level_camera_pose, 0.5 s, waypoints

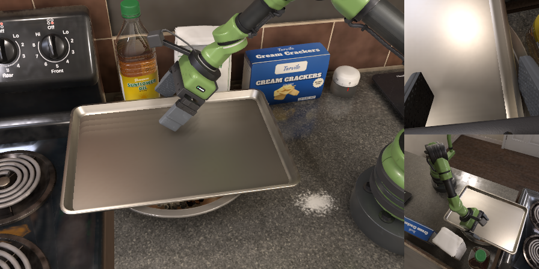R -66 498 619, -65 75 -13, -16 2 99, 94. Camera 621, 0 68 73, 100 0 0
R483624405435575487484502599094

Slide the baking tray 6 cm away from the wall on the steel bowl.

R484624402436576487484503599094
